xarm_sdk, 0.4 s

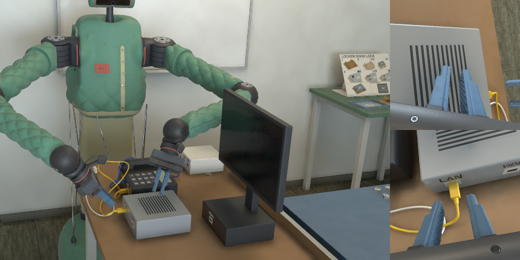R 963 -90 76, -8 66 -75, 99 11 0, 32. L 997 64 119, 52 -37 -77, -22 -93 29, 14. Base. Camera 2467 -237 828, -91 26 -32, 25 97 5
right.set_servo_cartesian([963.5, -89.7, 75.5, -179.7, -41.7, 96.2])
right.set_gripper_position(247)
left.set_servo_cartesian([997.4, 64.0, 119.2, 159.3, -34.7, -1.3])
left.set_gripper_position(109)
base.move(0.0, 0.0, 0.0)

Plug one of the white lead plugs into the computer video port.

right.set_servo_cartesian([965.8, -107.2, 96.0, -179.6, -41.7, 96.2])
left.set_servo_cartesian([997.3, 64.1, 146.5, 159.4, -34.6, -1.4])
base.move(-0.1, 0.1, 0.0)
